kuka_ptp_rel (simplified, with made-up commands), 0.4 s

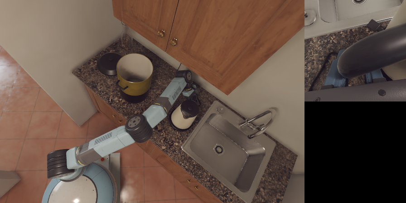R joints -100 -63 -122 51 89 -90 100, 498 -851 119, -46 -48 -74, -69 72 -4, 27. Camera 31 -395 1123, 43 -14 -89, -10 -99 11

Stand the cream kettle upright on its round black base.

PTP_REL {A1 0.89, A2 0.27, A3 0.48, A4 1.68, A5 -0.09, A6 1.24, A7 1.92}
GRIP(58.1)
